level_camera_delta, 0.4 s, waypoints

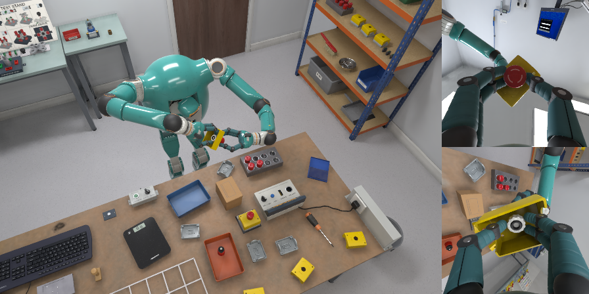R -27 1121 863, 66 71 23, 57 -68 45, 27, tips 0 -23 144, 12 22 146, -12 22 146. L 10 1154 875, -96 -18 -21, 19 11 -98, 26, tips 0 22 145, 12 -22 146, -12 -21 146. Base. Camera 1564, 0 81 59, 100 -1 0

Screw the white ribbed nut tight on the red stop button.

R501500499436431478501t500500501i500500500m500502501 L500500500500500500485t500485495i500512497m500511497 B500500500
